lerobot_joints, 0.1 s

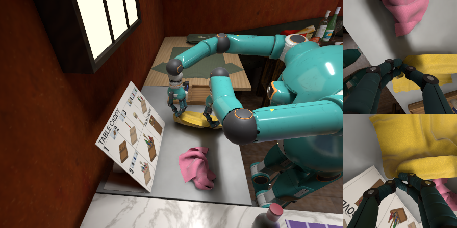R joints 102 34 -82 65 99 -84 -102, 566 -54 123, -4 3 -100, -89 45 5, 0, tips 0 -6 145, 12 5 147, -12 3 146. L joints 96 39 -73 109 -93 88 62, 397 14 123, 1 -1 -100, 89 -46 2, 0, tips 0 9 145, 12 -3 147, -12 -4 146. Torso joints 461. Base. Camera 484 718 711, 11 -78 -61, -99 -11 -4
{"right_j1.pos": 102.1, "right_j2.pos": 33.7, "right_j3.pos": -81.6, "right_j4.pos": 64.7, "right_j5.pos": 98.9, "right_j6.pos": -83.9, "right_j7.pos": -101.5, "right_grip.pos": 0, "right_thumb_x.pos": 0.0, "right_thumb_y.pos": -5.5, "right_thumb_z.pos": 145.1, "right_index_x.pos": 11.5, "right_index_y.pos": 5.4, "right_index_z.pos": 146.5, "right_middle_x.pos": -11.5, "right_middle_y.pos": 2.7, "right_middle_z.pos": 146.2, "left_j1.pos": 95.7, "left_j2.pos": 39.1, "left_j3.pos": -73.0, "left_j4.pos": 108.6, "left_j5.pos": -92.5, "left_j6.pos": 88.0, "left_j7.pos": 62.0, "left_grip.pos": 0, "left_thumb_x.pos": 0.0, "left_thumb_y.pos": 8.5, "left_thumb_z.pos": 145.2, "left_index_x.pos": 11.5, "left_index_y.pos": -3.3, "left_index_z.pos": 146.7, "left_middle_x.pos": -11.5, "left_middle_y.pos": -3.7, "left_middle_z.pos": 146.3, "t1.pos": 461.5, "forward.pos": 0.0, "left.pos": 0.0, "turn_left.pos": 0.0}

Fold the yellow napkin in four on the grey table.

{"right_j1.pos": 104.1, "right_j2.pos": 38.9, "right_j3.pos": -80.4, "right_j4.pos": 68.6, "right_j5.pos": 101.1, "right_j6.pos": -86.9, "right_j7.pos": -93.7, "right_grip.pos": 0, "right_thumb_x.pos": 0.0, "right_thumb_y.pos": 8.5, "right_thumb_z.pos": 138.0, "right_index_x.pos": 11.5, "right_index_y.pos": -7.2, "right_index_z.pos": 140.8, "right_middle_x.pos": -11.5, "right_middle_y.pos": -7.9, "right_middle_z.pos": 141.1, "left_j1.pos": 98.9, "left_j2.pos": 40.0, "left_j3.pos": -70.3, "left_j4.pos": 106.5, "left_j5.pos": -88.3, "left_j6.pos": 90.4, "left_j7.pos": 50.4, "left_grip.pos": 0, "left_thumb_x.pos": 0.0, "left_thumb_y.pos": -6.3, "left_thumb_z.pos": 138.2, "left_index_x.pos": 11.5, "left_index_y.pos": 7.9, "left_index_z.pos": 141.2, "left_middle_x.pos": -11.5, "left_middle_y.pos": 7.6, "left_middle_z.pos": 141.0, "t1.pos": 462.1, "forward.pos": 0.0, "left.pos": 0.0, "turn_left.pos": 0.0}
